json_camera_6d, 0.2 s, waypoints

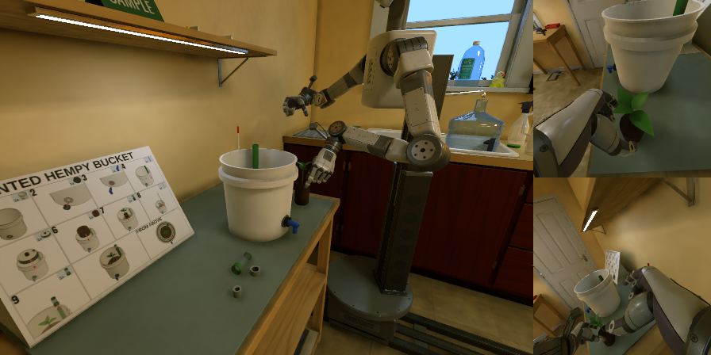R 124 -282 1118, 8 74 -67, -96 -11 -24, 55, tips 15 -1 125, 15 94 125, 6 44 74, -10 40 66, -21 39 59. L 156 12 991, -46 76 45, 20 -40 89, 46, tips 15 -4 124, 15 -88 125, 6 -44 74, -10 -41 66, -22 -39 59. Base. Camera 456, 1 -94 -34
{"right": {"position": [0.124, -0.282, 1.118], "rotation": [0.251, -0.667, -0.702, -0.965, -0.112, -0.238], "gripper": 0.055, "thumb": [0.015, -0.001, 0.125], "index": [0.015, 0.094, 0.125], "middle": [0.006, 0.044, 0.074], "ring": [-0.010, 0.040, 0.066], "little": [-0.021, 0.039, 0.059]}, "left": {"position": [0.156, 0.012, 0.991], "rotation": [-0.863, -0.504, -0.031, 0.203, -0.402, 0.893], "gripper": 0.046, "thumb": [0.015, -0.004, 0.124], "index": [0.015, -0.088, 0.125], "middle": [0.006, -0.044, 0.074], "ring": [-0.010, -0.041, 0.066], "little": [-0.022, -0.039, 0.059]}, "base": [0.000, 0.000, 0.000]}

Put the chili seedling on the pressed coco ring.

{"right": {"position": [0.124, -0.282, 1.118], "rotation": [0.251, -0.667, -0.701, -0.965, -0.112, -0.238], "gripper": 0.055, "thumb": [0.015, -0.001, 0.125], "index": [0.015, 0.093, 0.125], "middle": [0.006, 0.044, 0.074], "ring": [-0.010, 0.040, 0.066], "little": [-0.021, 0.039, 0.059]}, "left": {"position": [0.148, 0.025, 1.000], "rotation": [-0.863, -0.504, -0.030, 0.204, -0.402, 0.892], "gripper": 0.040, "thumb": [0.015, -0.008, 0.124], "index": [0.015, -0.083, 0.125], "middle": [0.006, -0.044, 0.074], "ring": [-0.010, -0.041, 0.066], "little": [-0.021, -0.039, 0.059]}, "base": [0.000, 0.000, 0.000]}
